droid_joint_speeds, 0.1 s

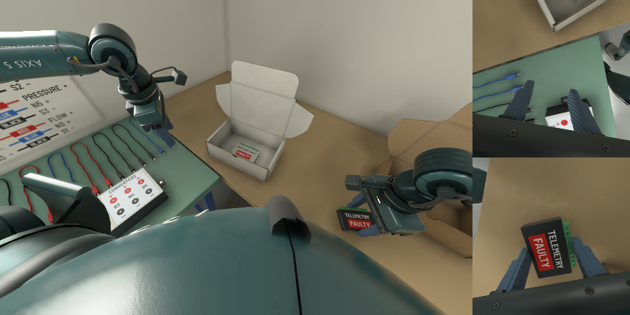R joints 79 72 -90 138 -100 85 -32, 299 -251 53, -1 1 -100, 99 14 0, 59. L joints 128 70 -122 127 -82 80 -5, 374 277 158, 13 -4 -99, -85 -51 -9, 50. Torso joints 398. Base. Head 14 52. Camera 103 18 460, 60 15 -78, 24 -97 0

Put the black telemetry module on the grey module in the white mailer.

[0.30, -0.73, 0.28, -0.27, 0.49, 0.38, 0.58, 0.56, 0.01, 0.01, 0.00, 0.02, 0.00, 0.01, 0.01, 0.55, -0.001, 0.000, 0.000, 0.00, 0.00, 0.00]
